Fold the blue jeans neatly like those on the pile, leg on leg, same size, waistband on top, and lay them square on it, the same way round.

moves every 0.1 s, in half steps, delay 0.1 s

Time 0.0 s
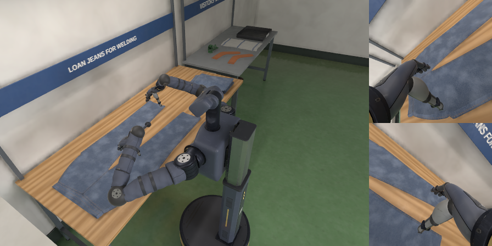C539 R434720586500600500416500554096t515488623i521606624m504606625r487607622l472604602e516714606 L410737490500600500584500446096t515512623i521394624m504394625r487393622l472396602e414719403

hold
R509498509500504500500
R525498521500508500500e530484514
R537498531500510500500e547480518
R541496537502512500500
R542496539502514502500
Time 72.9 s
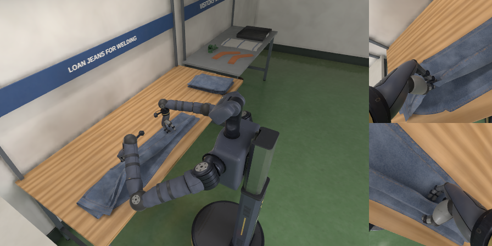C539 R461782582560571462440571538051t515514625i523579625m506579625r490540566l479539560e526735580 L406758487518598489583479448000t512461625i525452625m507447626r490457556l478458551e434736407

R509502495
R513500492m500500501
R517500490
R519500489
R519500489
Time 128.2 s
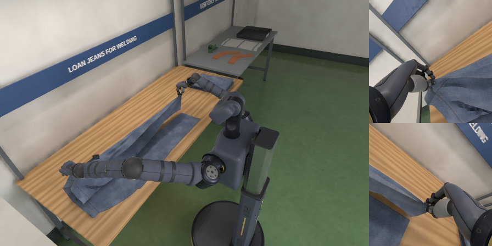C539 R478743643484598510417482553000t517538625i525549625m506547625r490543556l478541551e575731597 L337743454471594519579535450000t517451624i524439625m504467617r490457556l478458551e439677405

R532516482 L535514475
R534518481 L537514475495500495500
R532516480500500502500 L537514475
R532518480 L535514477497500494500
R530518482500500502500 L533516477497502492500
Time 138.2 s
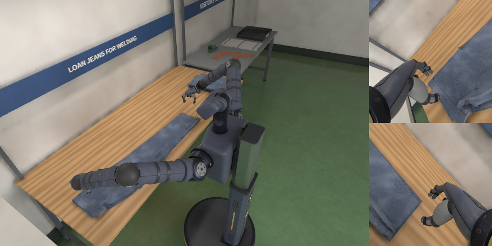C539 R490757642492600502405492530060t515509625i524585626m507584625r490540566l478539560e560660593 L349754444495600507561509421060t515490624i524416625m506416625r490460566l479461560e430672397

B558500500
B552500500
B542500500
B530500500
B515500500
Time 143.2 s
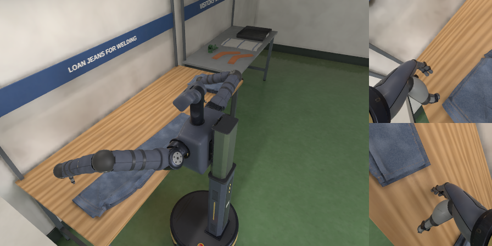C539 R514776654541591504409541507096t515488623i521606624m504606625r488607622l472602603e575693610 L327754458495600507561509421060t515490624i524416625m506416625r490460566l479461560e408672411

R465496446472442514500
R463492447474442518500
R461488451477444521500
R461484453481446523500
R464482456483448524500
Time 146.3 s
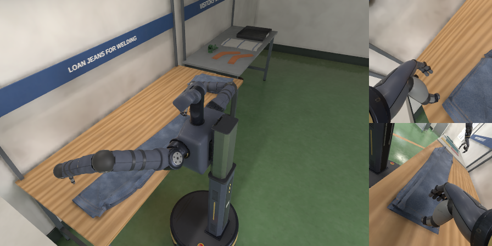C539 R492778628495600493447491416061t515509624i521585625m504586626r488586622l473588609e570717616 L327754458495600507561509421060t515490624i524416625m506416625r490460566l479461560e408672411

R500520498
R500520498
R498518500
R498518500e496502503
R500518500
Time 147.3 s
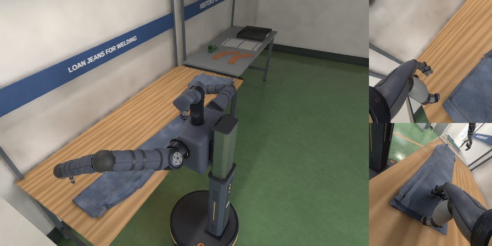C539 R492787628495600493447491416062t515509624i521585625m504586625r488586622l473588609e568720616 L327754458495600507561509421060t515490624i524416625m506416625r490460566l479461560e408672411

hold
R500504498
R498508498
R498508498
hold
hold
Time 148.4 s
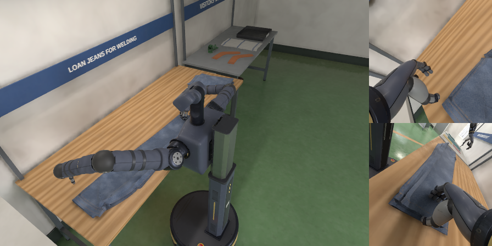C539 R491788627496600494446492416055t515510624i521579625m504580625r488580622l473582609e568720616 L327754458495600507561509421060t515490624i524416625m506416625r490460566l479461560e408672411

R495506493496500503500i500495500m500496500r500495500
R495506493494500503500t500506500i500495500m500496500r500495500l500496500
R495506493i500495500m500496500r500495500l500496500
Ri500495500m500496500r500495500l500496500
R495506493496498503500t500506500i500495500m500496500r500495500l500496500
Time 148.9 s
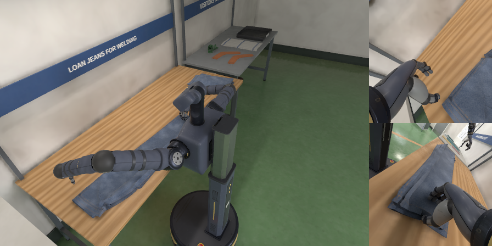C539 R490787626495600492446491416045t515513624i521572625m504573625r488571622l473575609e568720616 L327754458495600507561509421060t515490624i524416625m506416625r490460566l479461560e408672411

R495506493i500495500m500496500r500495500l500495500
R495506493494500503500t501506500i500495500m500496500r500495500l500495500
R497506492t501506500i500495500m500496500r500495500l500495500
R497508492494500503500t501506500i500495500m500496500r500495500l500495500
R497508492t501506500i500495500m500496500r500495500l500495500
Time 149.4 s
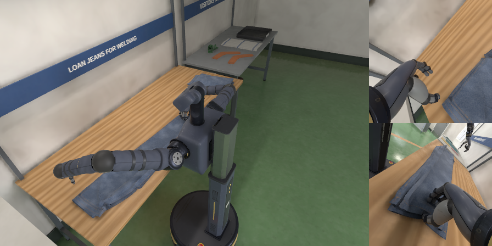C539 R489787625493599490447488416034t514516624i521564626m504567625r488563622l472567609e568720616 L327754458495600507561509421060t515490624i524416625m506416625r490460566l479461560e408672411

R495508493494500503500t501506500i500494500m500496500r500495500l500495500
R495508493492500503500t501506500i500494500m500496500r500495500l500495500
R497508494493500505500t500506500i500494499m500496500r500495500l500495500
R497508494491500505500t500506500i500494499m500496500r500494500l500495500
R497508494491500505500t500506500i500494500m500496500r500494500l500495500
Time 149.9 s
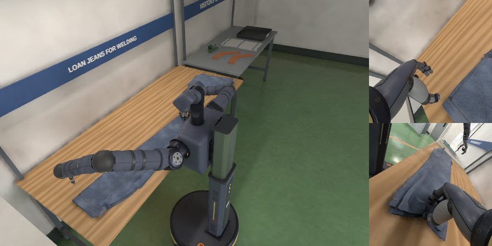C539 R489787623490599486447483417022t514522624i521556625m504561625r488555622l472559609e568721616 L327754458495600507561509421060t515490624i524416625m506416625r490460566l479461560e408672411

Rt501506500m500496500r500494500l500494500
Rt501507500i500493499m500496500r500494500l500494500
Rt501502500i500492498m500496500l500494500
Ri500494498m500496500r500497499l501495500
Ri499496499m500495500
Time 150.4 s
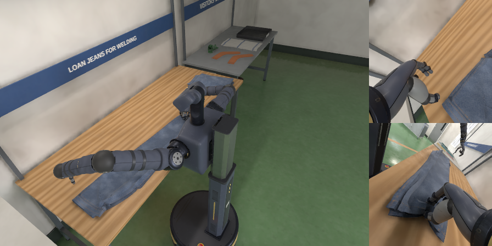C539 R488787623489598484447481417016t514523624i522553626m504555625r488548622l472550610e568721616 L327754457495600507561509421060t515490624i524416625m506416625r490460566l479461560e408672411

R500510498m500495500
Rm500495500
Ri500497499m500494500
Rt501513498i500492497m500498498
Rt503527493i499484494m500495496
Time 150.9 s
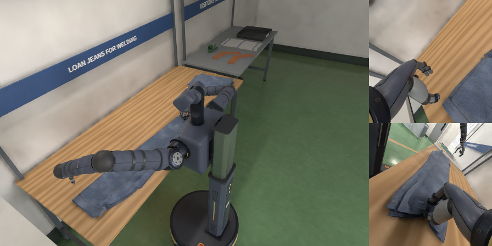C539 R488787623489598484447480417009t514524624i521549625m504549626r488547621l473549609e568721616 L327754457495600507561509421060t515490624i524416625m506416625r490460566l479461560e408672411

Rt505538486i498481491m501492495
Rt505539484i496481490m501490495
hold
Rt505538484m500489495
Rt505538483
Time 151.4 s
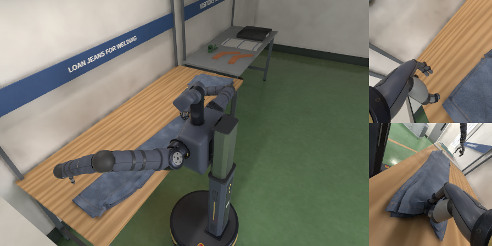C539 R488787623489598484447480417004t514530624i522548625m505549625r488547621l473549609e568721616 L327754458495600507561509421060t515490624i524416625m506416625r490460566l479461560e408672411

R500502498t505538483m500488494
R499492496t505539483m501488494
R497482496m501488494
R497474496
R497470494t505539482
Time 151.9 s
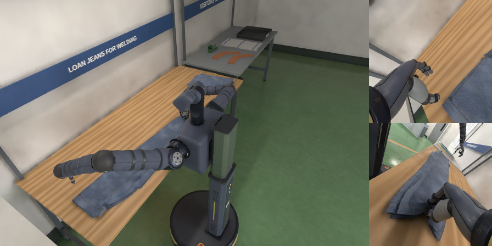C539 R488784622489598483447480417003t514530624i522548625m505549626r488547621l473549609e568720616 L327754458495600507561509421060t515490624i524416625m506416625r490460566l479461560e408672411

R497468492
R495466495
R495464495
R495466491
R494466489
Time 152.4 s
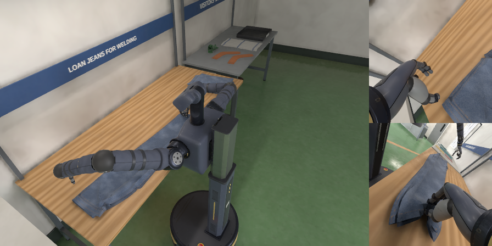C539 R487775620489598483447480417003t514530624i522548625m505549626r488547621l473549609e570716616 L327754458495600507561509421060t515490624i524416625m506416625r490460566l479461560e408672411

R494466489
R492466489
R490468485502498498500
R490470483
R490470483
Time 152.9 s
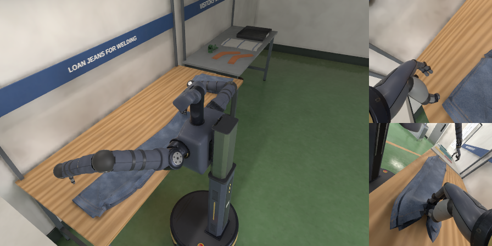C539 R484766617490598484448481417003t514530624i522548625m505549626r488547621l473549609e570715616 L327754458495600507561509421060t515490624i524416625m506416625r490460566l479461560e408672411

R490470483
R489474481502500500500
R489478481
R490478483
R490480485500500498500
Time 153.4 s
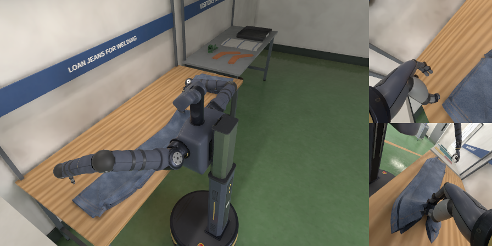C539 R482759612490598485448482417003t514530624i522548625m505549626r488547621l473549609e570715616 L327754458495600507561509421060t515490624i524416625m506416625r490460566l479461560e408672411

R492488489
R497494494502500500500
hold
hold
R500498498
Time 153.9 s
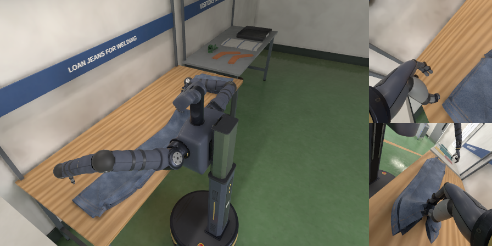C539 R481758611491599486448483416003t514530624i522548625m505549626r488547621l473549609e569715616 L327754458495600507561509421060t515490624i524416625m506416625r490460566l479461560e408672411

R495488493
R488478483504500497500
R485472478506500497500
R484472474506500497500
R484470474504500497500
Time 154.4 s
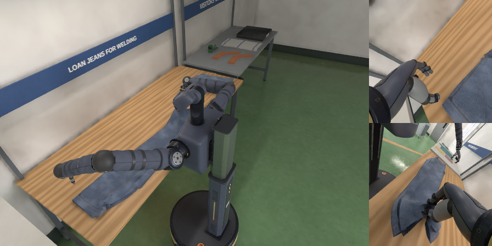C539 R478753606493599489447487416003t514530624i522548625m505549626r488547621l473549609e567717617 L327754458495600507561509421060t515490624i524416625m506416625r490460566l479461560e408672411

R484470472504500497500
R482472470505500495500
R480472468505500495500
R479474466506500497500
R479476464506500497500
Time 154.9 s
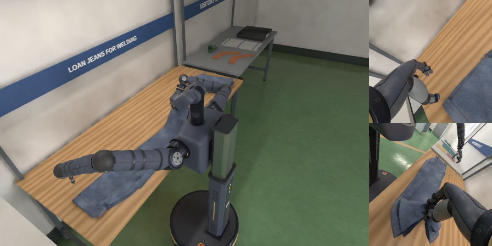C539 R473745598496600494447492416003t514530624i522548625m505549626r488547621l473549609e559723620 L327754458495600507561509421060t515490624i524416625m506416625r490460566l479461560e408672411

R477478463507500495500
R475478461507500495500
R472480457509500495500e441512512
R472482455509500495500e435504511
R472482453509500495500
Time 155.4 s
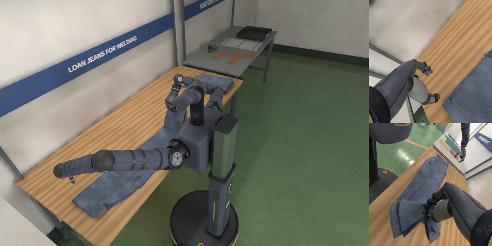C539 R466740588501600502447502415003t514530624i522548625m505549626r488547621l473549609e544727623 L327754458495600507561509421060t515490624i524416625m506416625r490460566l479461560e408672411

R471482451509500493500
R469484450509500493500
R467486450509500495500
R467488450511500494500
R469492450511500494500
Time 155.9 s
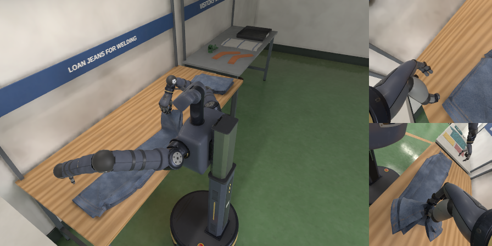C539 R458736575507599511447513416003t514530624i522548625m505548626r488547621l473549609e523727623 L327754458495600507561509421060t515490624i524416625m506416625r490460566l479461560e408672411

R469496448511500494500
R469500448511500492500
R467502448509500493500
R467506450509500495500
R467510450511500494500
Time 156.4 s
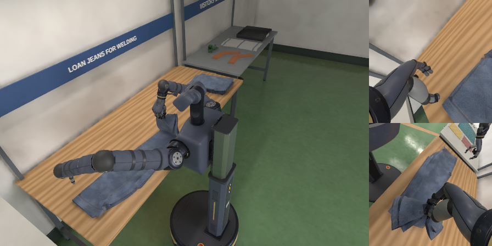C539 R449736562513597521448524418003t514530625i522548625m505548626r488547621l473549609e502724619 L327754458495600507561509421060t515490624i524416625m506416625r490460566l479461560e408672411

R469514448511500494500
R469514448511500494500e440480474
R469516452511500492500e448466477
R470518454511500492500e448470471
R472520455509500495500e449486466
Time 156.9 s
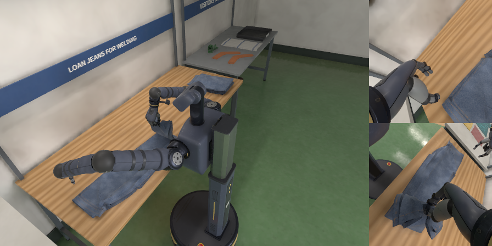C539 R441741549520593531450537421003t514530624i522548625m505548626r488547621l473549609e485718611 L327754458495600507561509421060t515490624i524416625m506416625r490460566l479461560e408672411

R474520457509500495500
R477520461509500495500
R477520465509500495500
R479524466510500497500
R480526468508500497500t505539482
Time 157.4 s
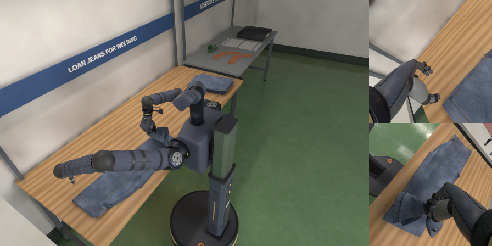C539 R434747539525589539452546425003t514531624i522548625m505548626r488547621l473549609e473717601 L327754458495600507561509421060t515490624i524416625m506416625r490460566l479461560e408672411

R482528470507500495500e472488471
R482530472507500495500e474478473
R484532474507500495500e476486473
R485532476507500495500e476500471
R485532478508500497500
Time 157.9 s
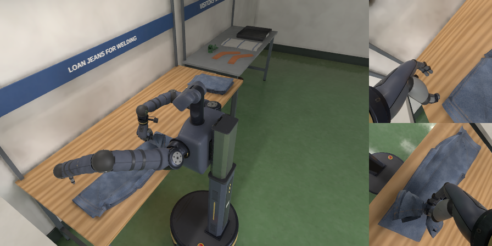C539 R430755532529584545455554429003t514531625i522548625m505548626r488547621l473549609e466715594 L327754458495600507561509421060t515490624i524416625m506416625r490460566l479461560e408671411

R487532480508500497500
R490526483506500497500
R494516489
hold
hold
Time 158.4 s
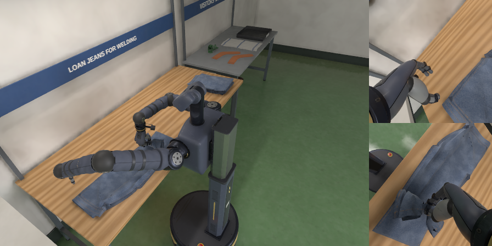C539 R427761528531582548456557431002t514531625i521548625m505548626r488547621l473549609e463717589 L327754458495600507561509421060t515490624i524416625m506416625r490460566l479461560e408672411

hold
hold
hold
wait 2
R497506496504500497500
R495512493507500495500
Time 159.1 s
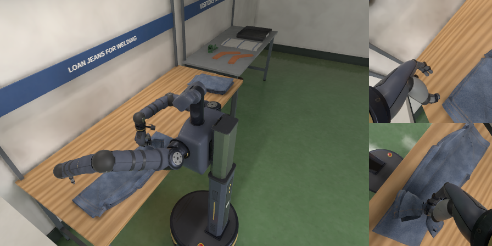C539 R427761528531581549456558431002t514531625i521548625m505548626r488547621l473549609e462717588 L327754458495600507561509421060t515490624i524416625m506416625r490460566l479461560e408672411

R495516491509500493500
R494518489509500493500
R494520489511500494500
R494520489511498494500
R494522489511500492500e484494470
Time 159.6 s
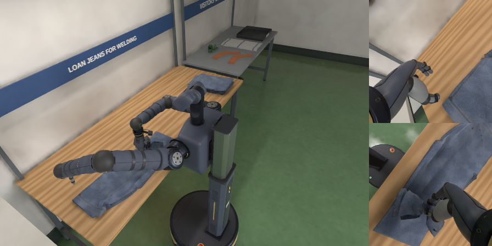C539 R426766526536574557460567437002t514531625i521548625m505548626r488547621l473549609e458718581 L327754458495600507561509421060t515490624i524416625m506416625r490460566l479461560e408672411

R492524489511500492500e484490468
R493524491513500494500e486494470
R495524491511500494500
R497524492511500492500
R497524492511500492500
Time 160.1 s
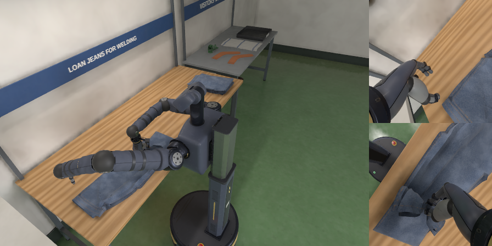C539 R424772523541565564465576445002t514531625i521548625m505548626r488547621l473549609e454718573 L327754458495600507561509421060t515490624i524416625m506416625r490460566l479461560e408672411

R497524494509500495500
R497522494509500495500
R497520496507500495500
R497516496508500497500
R500508498
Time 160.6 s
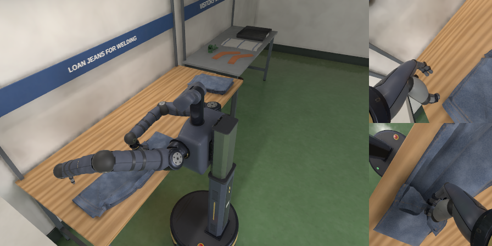C539 R423777522544558569469582451002t514531625i521548625m505548626r488547621l473549609e452720566 L327754458495600507561509421060t515490624i524416625m506416625r490460566l479461560e408672411

hold
R500500500
hold
R500500500500500498500
hold
hold
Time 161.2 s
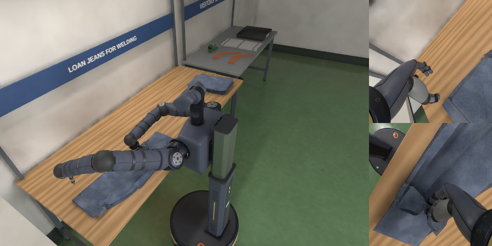C539 R423778522544557569469582452002t514531625i521548625m505548626r488547621l473549609e452720565 L327754458495600507561509421060t515490624i524416625m506416625r490460566l479461560e408672411

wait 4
R500500500
R500500498498500502500t504533486i498486493m500494496r499504501l498504501
R497500496496500503500t502512495i500506500m499511500r499515502l497513501
R497500496496500503500t501491499i500524501m499527502r499524501l499526501
R497498496496500503500t501484500i500526500m500521500r500524499l501523500
R497498494496500503500t500479502i500523499m500514499r501515499l502514499
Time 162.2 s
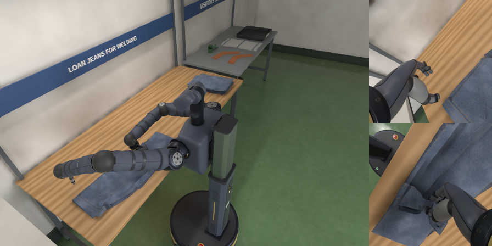C539 R423778521543559568468581450019t515530623i521563626m504566627r487566623l470568611e452721566 L327754458495600507561509421060t515490624i524416625m506416625r490460566l479461560e408672411

R497500494496500503500t500490501i500510499m500508498r501508499l502507498
R497500494496500503500t500498501i500502500m500505500l501504499
R497498496496500503500t500501500
R497498496496500503500
hold
